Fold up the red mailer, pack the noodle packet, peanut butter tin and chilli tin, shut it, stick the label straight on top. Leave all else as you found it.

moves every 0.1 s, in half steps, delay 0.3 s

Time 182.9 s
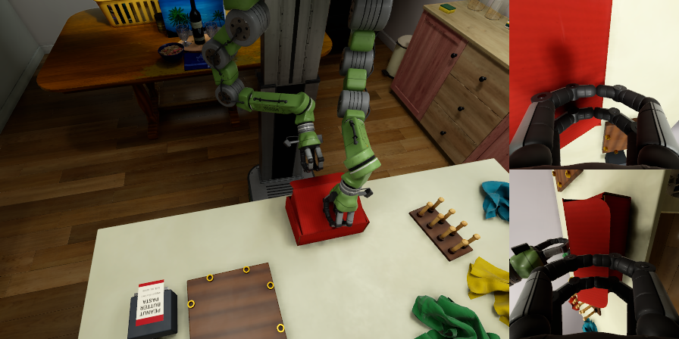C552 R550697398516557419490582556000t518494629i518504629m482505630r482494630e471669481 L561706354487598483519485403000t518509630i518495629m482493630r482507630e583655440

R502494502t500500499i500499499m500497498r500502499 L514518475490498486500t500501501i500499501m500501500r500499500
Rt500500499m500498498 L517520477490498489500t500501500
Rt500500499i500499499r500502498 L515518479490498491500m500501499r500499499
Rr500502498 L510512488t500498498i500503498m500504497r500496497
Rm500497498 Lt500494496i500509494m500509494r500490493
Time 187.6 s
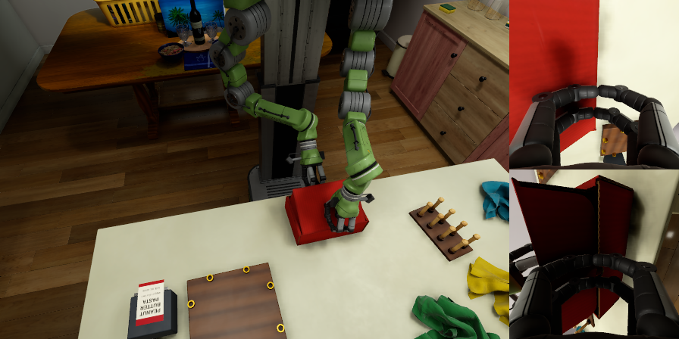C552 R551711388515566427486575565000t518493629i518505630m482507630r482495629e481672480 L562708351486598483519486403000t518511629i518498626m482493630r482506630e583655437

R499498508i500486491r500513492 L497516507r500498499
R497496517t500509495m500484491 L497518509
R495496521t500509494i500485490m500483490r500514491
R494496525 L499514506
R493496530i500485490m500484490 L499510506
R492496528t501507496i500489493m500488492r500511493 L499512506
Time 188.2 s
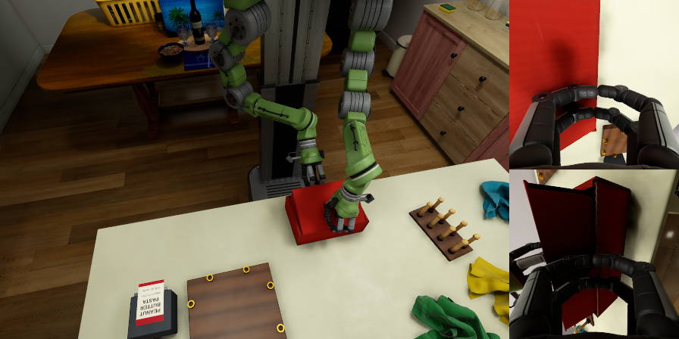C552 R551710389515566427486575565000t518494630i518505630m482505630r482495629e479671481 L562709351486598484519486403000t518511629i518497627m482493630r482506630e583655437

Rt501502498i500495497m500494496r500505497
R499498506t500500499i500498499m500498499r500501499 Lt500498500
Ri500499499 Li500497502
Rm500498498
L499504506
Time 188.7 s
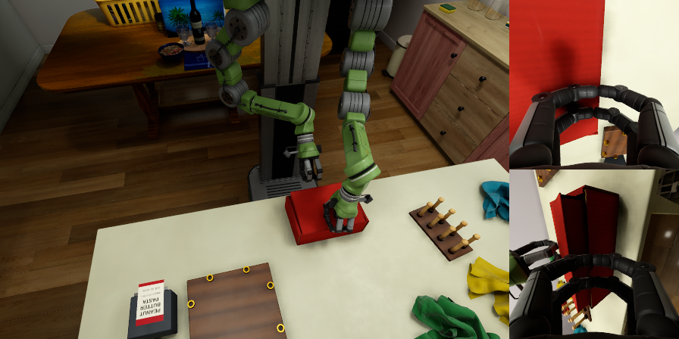C552 R550710395515566427486575565000t519494630i518505630m482505630r482494630e475670482 L562711352486598483519486403000t518510629i518497627m482493630r482506630e583656438

R498496500t500501500r500502499 L496496515
R494490501 L492488528
R486474502 L487482545498498500500
R480460501 L486484551t500497498i500502499m500505497r500495497
R475452498498500500500 L489498542t500493496i500509495m500510493r500490493
R475452494496502499500 L494514525t500491494i500512492m500514490r500486490
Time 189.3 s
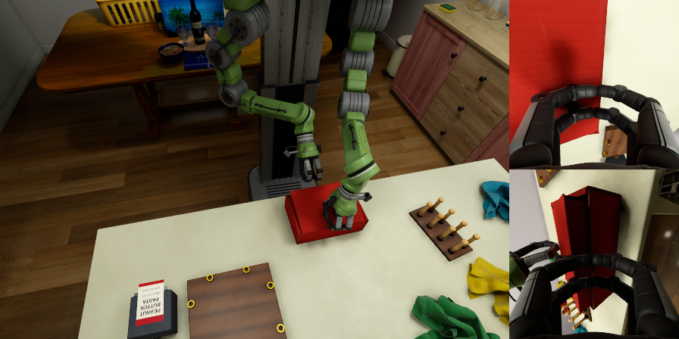C552 R549709395515567427486575565000t518492630i518505630m482506630r482493630e475670483 L561710354486598483519486403000t518509630i518495628m482493630r482506630e583657441

R474454490494502499500 L498526511t500496498i500505498m500507496r500493496
R476454490492500499500 L499532506t500501501i500498502m500501500r500499500
R476458492492500499500 L501530504
R479464495494500499500i500498499 L501522504t500501500i500498501
R488476498 L501518504t500498499i500502499m500505497r500495497
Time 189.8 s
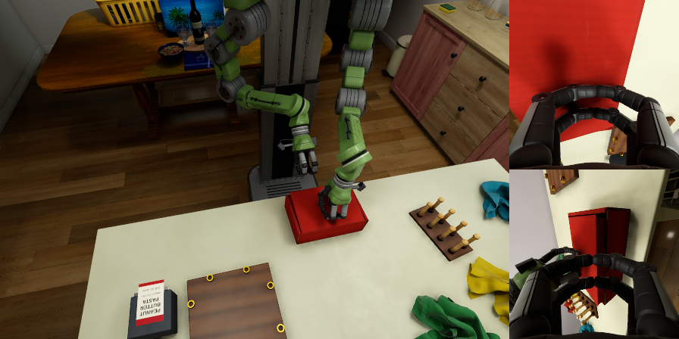C552 R543698394515565425487576563000t518492630i518505630m482506630r482493630e472667486 L559710363486597482520485403000t518508629i518496628m482494629r482506629e583660448

Rr500501499 Lt500493497i500508496m500511493r500489493
Lt500490495i500511494m500515490r500485490
Lt500490496m500515491
Li500512494r500485491
L501516504500500502500
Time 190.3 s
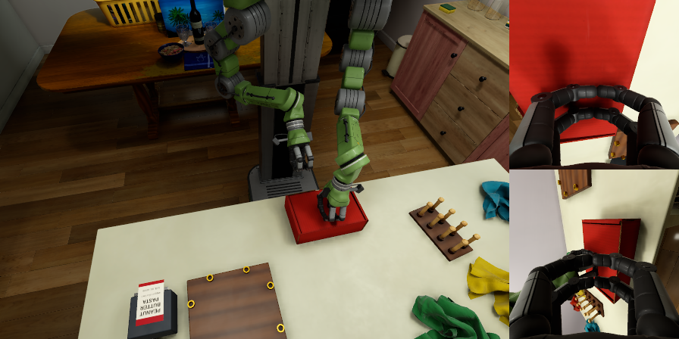C552 R539690392516562423487579560000t518492630i518505630m482506630r482493630e471666490 L559713363487597482520485403000t518509628i518497627m482494629r482506629e583661448

R502502498r500502499 Lt500491496
R501502496t500502499 Lt500490495i500513493m500516490
Lr500484490
hold
Ri500497499
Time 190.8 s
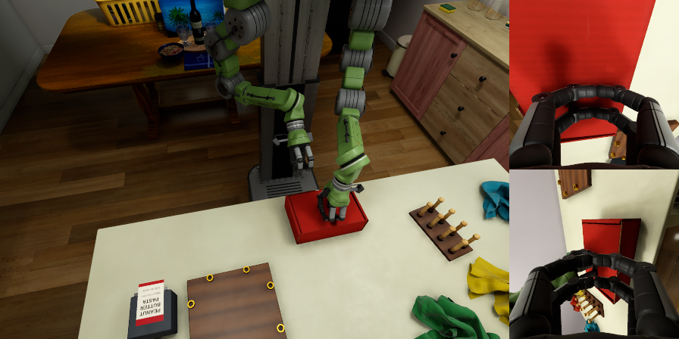C552 R539691392516562423487579560000t518492630i518505630m482506630r482493630e471666489 L559713363486598483520486403000t518507629i518496628m482494630r482506630e583660448

hold
Rt500498503i500501503m500501503r500498503
Rt500482514i500517514m500517514r500483514
Rt500462519i500543520m500545520r500456520
Rt500442512i500556513m500557513r500440513
Rt500453502i500548502m500548502r500454503
hold
Rt500490498i500515497m500514497r500489497
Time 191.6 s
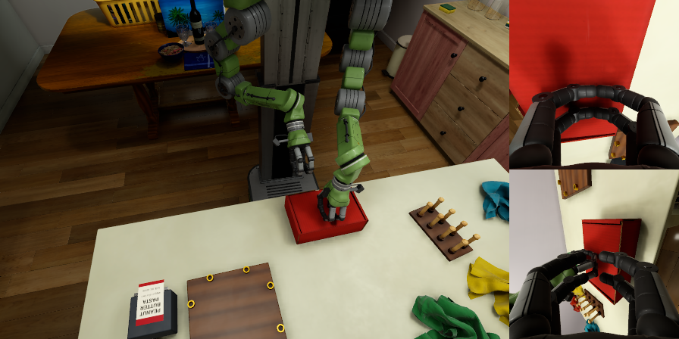C552 R539691392516562423487579560033t518474645i518523645m482524645r482475645e472666489 L559713363487598483520486403000t518507629i518497628m482494630r482506630e583660448

Lt500491495i500512493r500485489
Rt500498499m500503499 Lm500515489
Rt500501500m500499500r500499500
R496498490498502500500t500507500i500493500m500493500r500506500 L500510502t500493497i500509495m500512492r500488492
R488498478496504501500t500513500i500488500m500488500r500512500 L500500502t500501499i500499499m500502496r500498496
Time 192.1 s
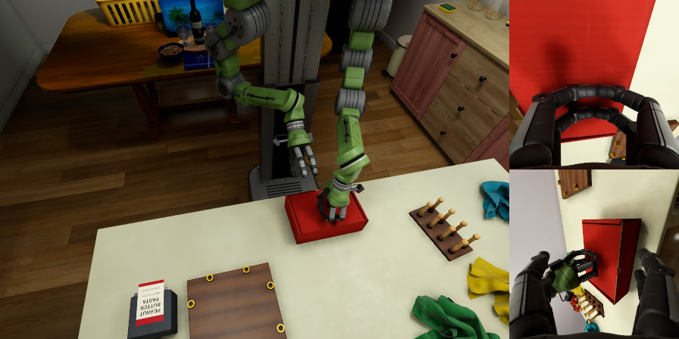C552 R539691392516562423487579560126t518425647i518574647m482575647r482426647e472666489 L559713363487598483520486403000t518507629i518497628m482494630r482506630e583660448

R473496456492508499500m500489499r500511499 L502484502500498502500t500509502i500488502m500491499r500509499
R457490434486514498500t500509499i500490499m500490499r500510499 L504462501500496502500t500511503i500485503m500487501r500513501
R446488418482516499500t500506500i500490500m500489500r500510500 L508452499501486504500t500508502i500488503m500489502r500511502
R441490410480518499500t500505500i500489500m500488500r500512500 L514458500503476504500t500503500
R440496406480518499500t500505500i500489500m500488500r500512500 L520470497507466505500
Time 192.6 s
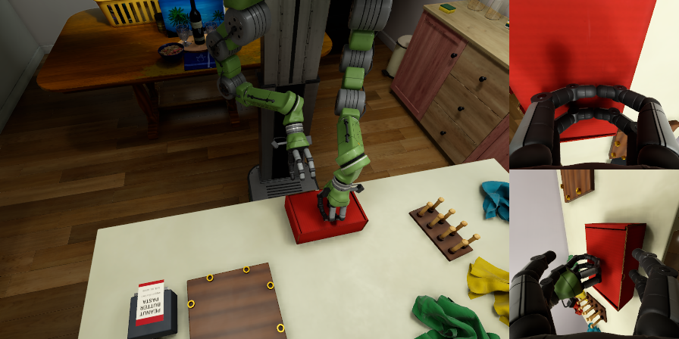C552 R536690387514559421489580558110t518437647i518563647m482563647r482437647e474667490 L559712363486598484520486403001t518510629i518494628m482493629r482507629e583660448

R440508404482516499500t500506500i500489500m500488500r500511500 L523476494507458505500
R440522404484516499500t500507500i500489500m500488500r500512500 L525482494509454505500
R440532408486514500500t500508500i500489500m500488500r500512500 L526484496509452505500
R443536412486512500500t500509500i500488500m500488500r500512500 L524484496507452507500
R446538416488512500500t500509500i500488500m500488500r500512500 L524484496507452507500
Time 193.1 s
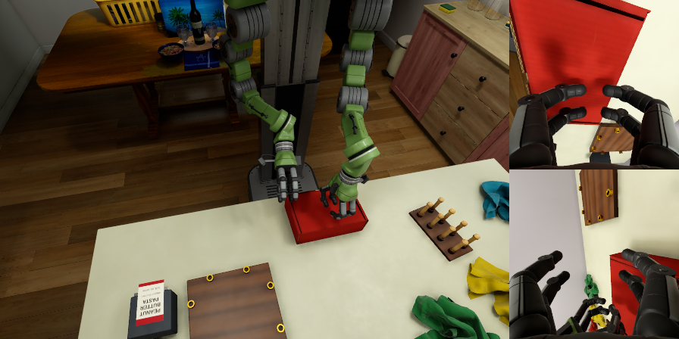C552 R521689363502546411498589546085t518447647i518547647m482546647r482453647e485671487 L563703362487598483543491410020t518518630i518482631m482482631r482518631e584656447

R456532432490510500500t500509500i500488500m500488500r500512500 L526484496509454505500
R468522453492506499500t500511500i500489500m500495500r500505500 L526482496509454505500
R481512473496504501500t500512500i500494500m500495500r500506500 L526484496509454505500
Rt500512500i500496500 L526484498507454507500
Rt500502500i500495499m500495499r500505499 L526482496507454507500
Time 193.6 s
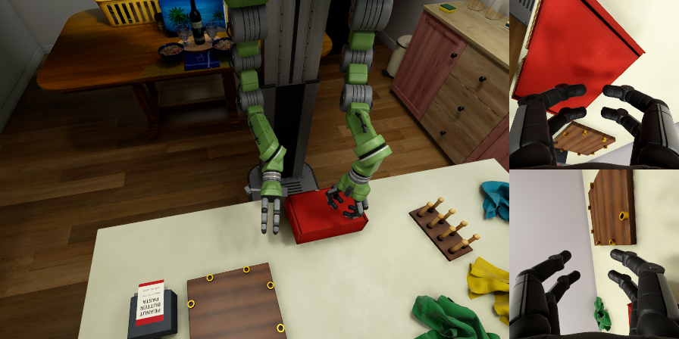C552 R507697340493536407502593536054t518460647i518530647m482528647r482471647e492675474 L569699360488598485576500436020t518518630i518482631m482482631r482518631e586652445

R501500504t500507498i500487496m500487496r500513496 L526482496507452505500
Rt500502500i500499500m500499500r500501500 L526484496509452505500
Rt500507499i500495499m500495499r500506499 L526484496509454505500
Rt500501501i500507502m500506502r500494502 L526484496509454507500
Ri500505501 L524484496507456505500
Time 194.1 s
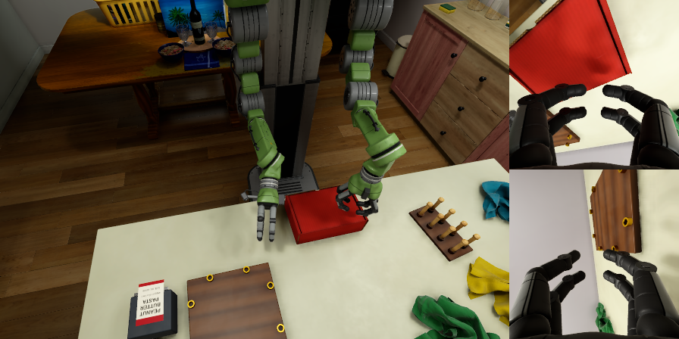C552 R505699337491534406503594534030t518473646i518519646m482520646r482480646e493676471 L576695359488599488596508473020t518518630i518482631m482482631r482518631e588648442

L520486497505464505500
L514488498505474503500
L508494501502486502500
hold
hold
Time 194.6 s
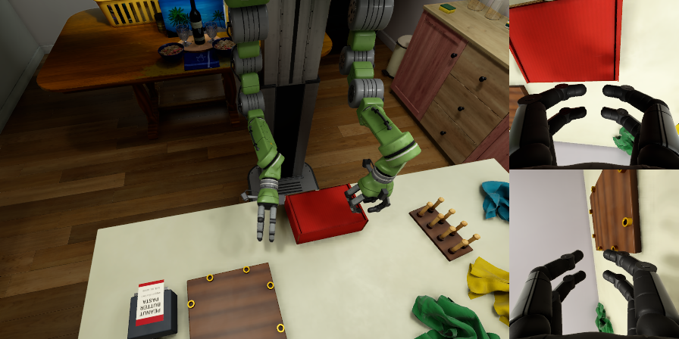C552 R505699337491534406503594534029t518477647i518522647m482522647r482478647e493676471 L582691357488599490598513512020t518518630i518482631m482482631r482518631e590643440

L498500502500500500500
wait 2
R501498504 L500498502
hold
R499498504
hold
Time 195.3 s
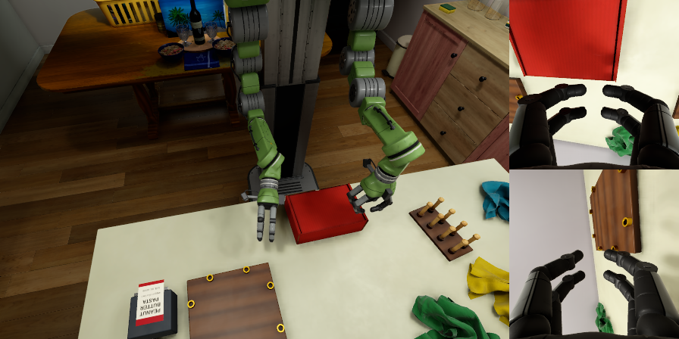C552 R505699337491534406503594534029t518477647i518522647m482522647r482477647e493676471 L583691357488599490597514519020t518518630i518482631m482482631r482518631e591642439

hold
hold
B500495500
B500487501
B500477502
R492500501500500498500 B501468502
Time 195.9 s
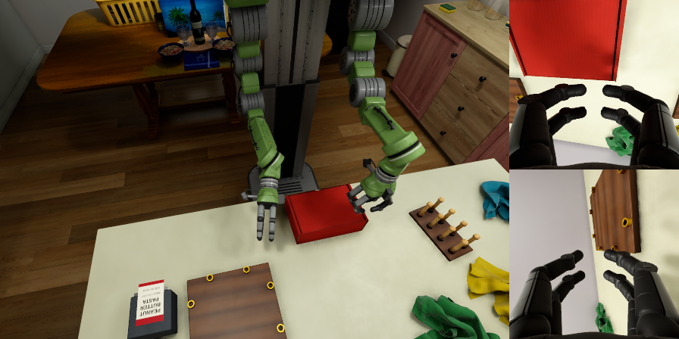C552 R504699337491534406503594534030t518477647i518522647m482522647r482477647e493676471 L583691357488599490597514518020t518518630i518482631m482482631r482518631e591642439

B501460502
B501453503
B501447503
B501442503
B501438504
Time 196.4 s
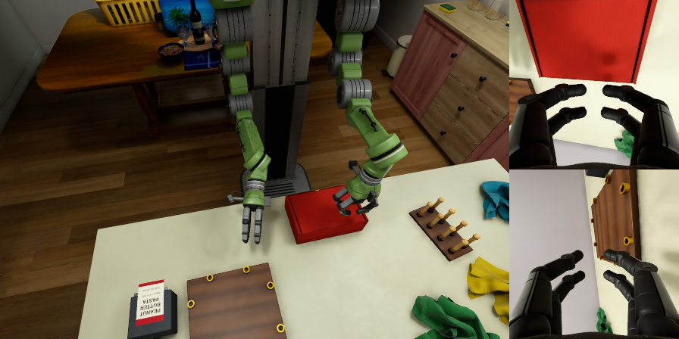C552 R491699335492534406503594534030t518477647i518522647m482522647r482477647e481676469 L569691355488599490597514519020t518518630i518482631m482482631r482518631e579642437

B501435504
B501433504
B501434504
B501435504
B501438504
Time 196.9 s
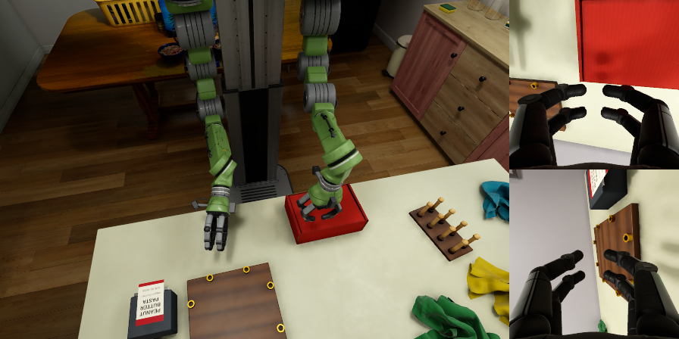C552 R462699329493534406502594534030t518477647i518522647m482522647r482477647e451676464 L540691350488599490597514520020t518518630i518482631m482482631r482518631e550642433

B501442503
B501447503
B501453503
B501460503
B501468502
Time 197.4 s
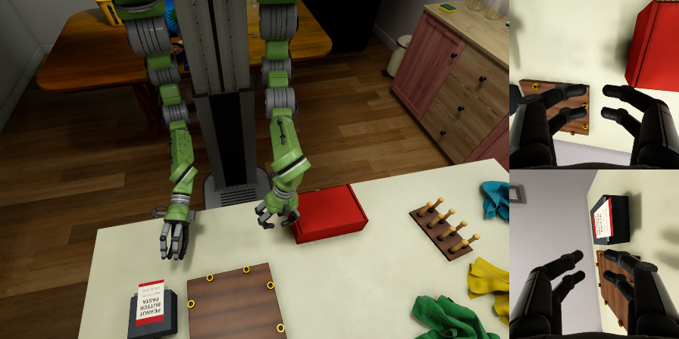C552 R432699322495534406502594534030t518477647i518522647m482522647r482477647e419676457 L510691345488599490597514522020t518518630i518482631m482482631r482518631e518642428

B500476501
B500485501
hold
hold
hold
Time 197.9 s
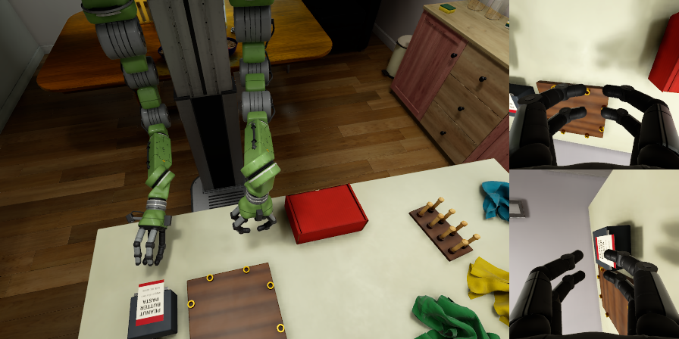C552 R416699319495534406502594534030t518477647i518522647m482522647r482477647e401676453 L493691342489599490597513522020t518518630i518482631m482482631r482518631e500642424

hold
hold
R496500501
hold
hold
